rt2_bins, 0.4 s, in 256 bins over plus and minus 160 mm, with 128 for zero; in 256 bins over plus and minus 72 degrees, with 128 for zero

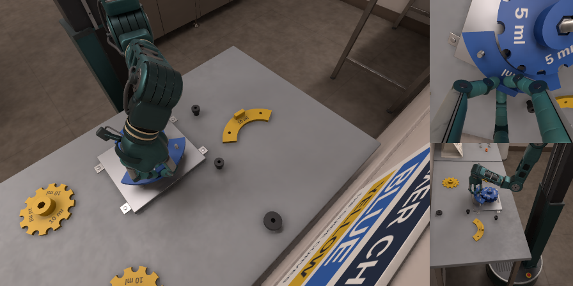R 388 -155 79, -2 3 -100, 0 100 3, 9, tips 0 -12 150, 11 6 151, -11 7 151. Base. Camera 663 -193 575, -42 32 -85, 65 76 -3

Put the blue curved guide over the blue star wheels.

0 128 128 128 128 128 128 255 128 114 138 148 138 149 108 138 149 128 128 128
